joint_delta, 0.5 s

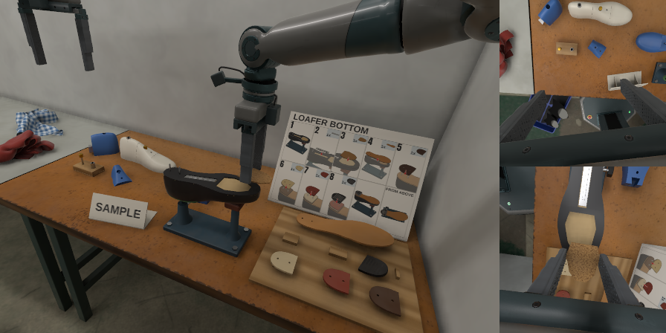R joints 58 67 -89 126 62 -74 -16, 416 -354 217, 0 0 -100, 98 -21 1, 56. L joints 85 40 -91 114 85 -87 73, 548 179 376, 0 0 -100, 0 -100 0, 128. Torso joints 930. Base. Camera -114 -413 521, 87 10 -48, 16 -98 9

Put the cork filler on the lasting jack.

R481439499502470481566495 L500500500501500500501500 B500500500
